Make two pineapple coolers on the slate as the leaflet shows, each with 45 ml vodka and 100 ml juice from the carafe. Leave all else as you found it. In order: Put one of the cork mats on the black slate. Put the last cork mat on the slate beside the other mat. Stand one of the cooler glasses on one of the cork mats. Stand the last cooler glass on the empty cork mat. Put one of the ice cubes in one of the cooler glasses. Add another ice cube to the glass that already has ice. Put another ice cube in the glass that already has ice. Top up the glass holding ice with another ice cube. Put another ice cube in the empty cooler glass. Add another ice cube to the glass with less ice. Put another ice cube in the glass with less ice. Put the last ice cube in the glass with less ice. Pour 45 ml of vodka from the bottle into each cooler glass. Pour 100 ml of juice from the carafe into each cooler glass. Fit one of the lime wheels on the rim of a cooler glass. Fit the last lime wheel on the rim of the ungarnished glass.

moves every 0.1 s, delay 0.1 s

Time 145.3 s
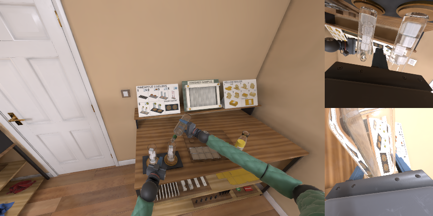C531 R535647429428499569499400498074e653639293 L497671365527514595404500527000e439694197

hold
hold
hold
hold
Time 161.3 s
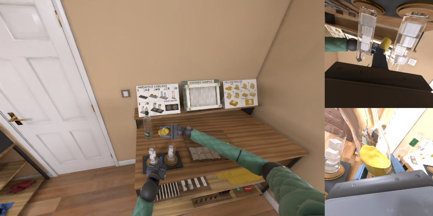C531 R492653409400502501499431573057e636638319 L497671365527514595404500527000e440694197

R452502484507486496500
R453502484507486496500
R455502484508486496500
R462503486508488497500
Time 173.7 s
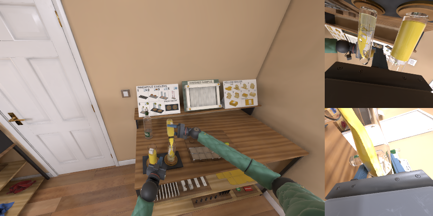C531 R508648413403501523500400503057e642645303 L497671365527514595404500527000e440694197

R499497499501500500500
R499497499
hold
hold
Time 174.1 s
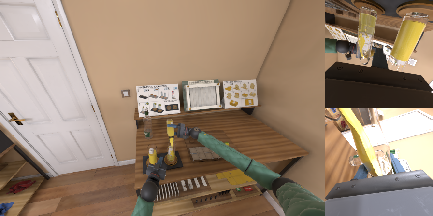C531 R508647413403500523500400502057e642645303 L497671365527514595404500527000e440694198

hold
hold
hold
hold
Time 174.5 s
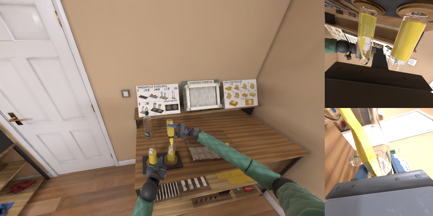C531 R508647413403500523500400502057e642645303 L497671365527514595404500527000e440694197

hold
hold
hold
hold
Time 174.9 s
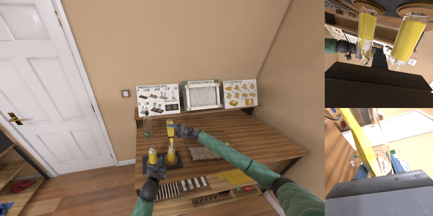C531 R508647413403500523500400502057e642645303 L497671365527514595404500527000e440694197

hold
hold
hold
hold
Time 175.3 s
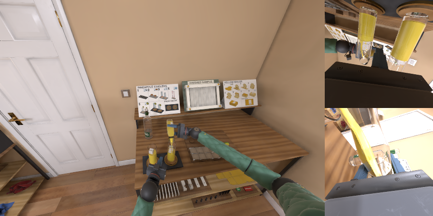C531 R508647413403500523500400502057e642645303 L497671365527514595404500527000e440694198

hold
hold
hold
hold
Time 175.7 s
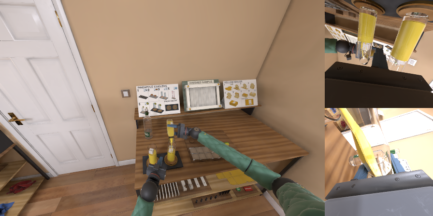C531 R508647413403500523500400502057e642645303 L497671365527514595404500527000e440694197

hold
hold
hold
hold
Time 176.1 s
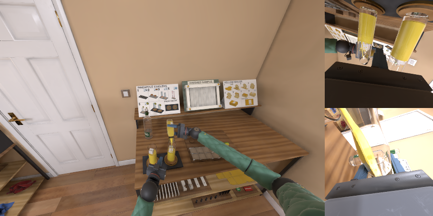C531 R508647413403500523500400502057e642645303 L497671365527514595404500527000e440694198

hold
hold
hold
hold
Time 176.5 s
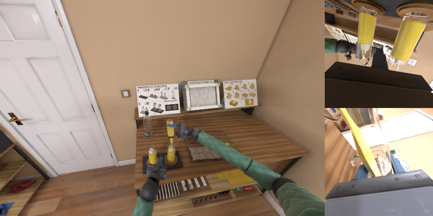C531 R508647413403500523500400502057e642645303 L497671365527514595404500527000e440694198

hold
hold
hold
hold
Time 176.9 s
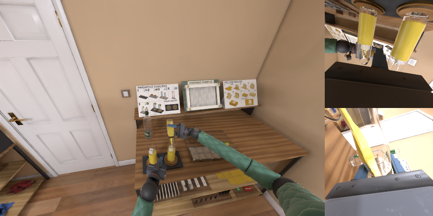C531 R508647413403500523500400502057e642645303 L497671365527514595404500527000e440694198

hold
R499500499498500500500
R499504499495500500500
R499506500493501500500
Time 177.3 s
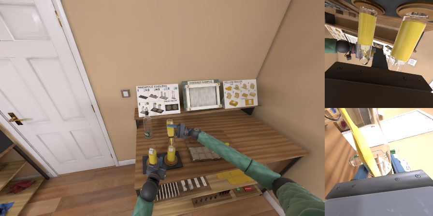C531 R508648413403501523500400503057e642645303 L497671365527514595404500527000e440694198

R499506500492501500500
R499504499494500500500
R499502498496499499500
R499499499497500499500
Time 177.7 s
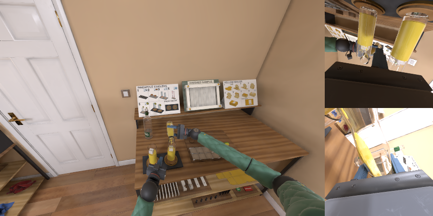C531 R508651413403503524500401514057e643644304 L497671365527514595404500527000e440694197

R500499499496500500500
R500502499493500500500
R499504500489500500500
R499502501485500500500
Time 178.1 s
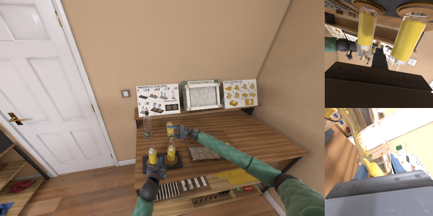C531 R508653414403505523500403522057e644641306 L497671365527514595404500527000e440694197

R501500500483500500500
R512498500486503502500
R524496499489507504500
R536495497491510506500
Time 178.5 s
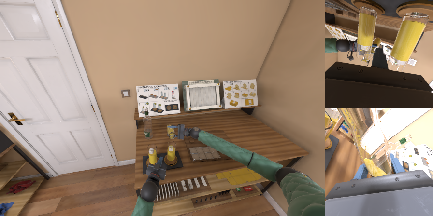C531 R511654414403509523502410544057e648635308 L497671365527514595404500527000e440694197

R543494497492512508500
R544495497493513508500
R545495497493514508500
R544495498492513509500
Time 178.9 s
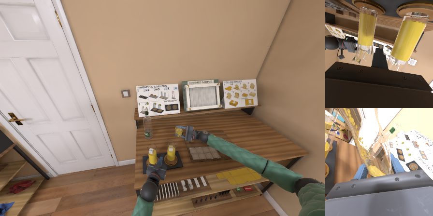C531 R528653414408504539519418554057e657634295 L497671365527514595404499528000e439694198

R544496498492513509500
R546496498493514508500
R547495497493514508500
R546495497493513508500
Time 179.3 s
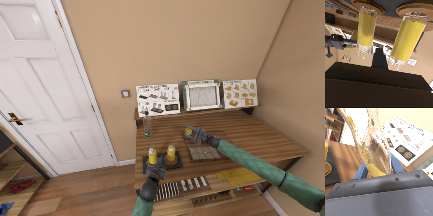C531 R548652413418499557540429558057e663635278 L497671365527514595404500528000e439694198

R546495498493513508500
R547495498493513509500
R548495498493514509500
R548495497492514508500
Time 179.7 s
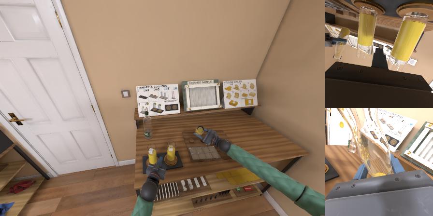C531 R569650413430497572560442556057e666636263 L497671366527514595404500528000e439694198

R549495497492514508500
R548495497493513508500
R549496496493513508500
R549497495493514508500
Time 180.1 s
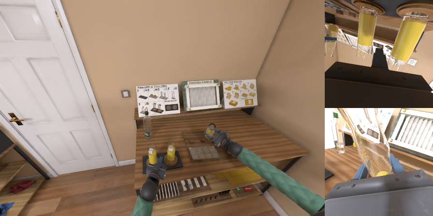C531 R590649412446500584576457548057e668636250 L497671366527514595404500528000e439694199

R548498495493514508500
R547499494492514508500
R546499494492513508500
R546500493493514508500
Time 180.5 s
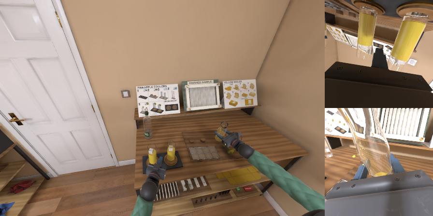C531 R612649410464505593589472536057e669634239 L497671366527514595404500528000e439694199

R545501492493514508500
R545503491492513508500e504492487
R546503491492513508500e506489489
R546503491493514507500e504491490
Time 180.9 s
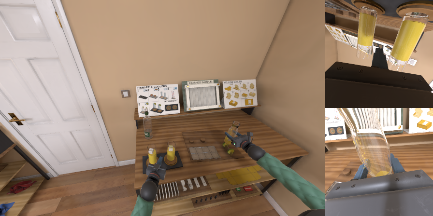C531 R632651407482514597597487520057e670631232 L497671366527514595404500527000e439694199

R542505490493513507500e502494491
R530510492495509505500e499500495
R519516495497506503500
R509521497
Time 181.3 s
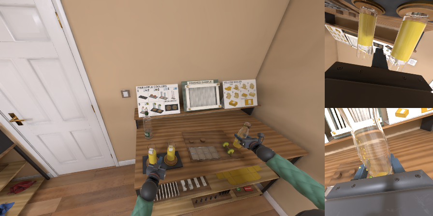C531 R649655404497523597600499504057e671628227 L497671366527514595404500527000e438694199

R503522499500501500500
R500524499
R499524498
R499522498
